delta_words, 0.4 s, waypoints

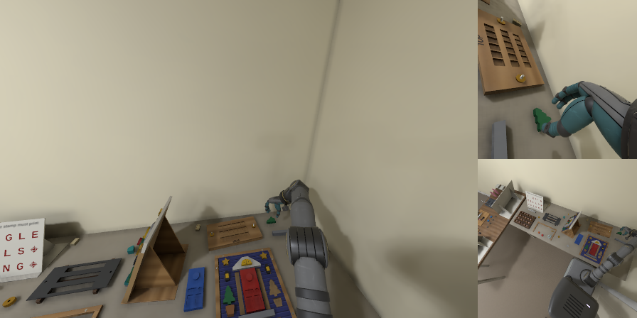R 172 569 636, 0 100 -1, -68 0 73, 38, tips 12 14 105, 21 64 105, 5 64 105. Base. Camera 643, 0 39 92, 100 0 0

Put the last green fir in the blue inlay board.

R right 5 down 18 away 20 tipaway 1 cw 5 close 1t500500500i500500500m500500500 B500500500
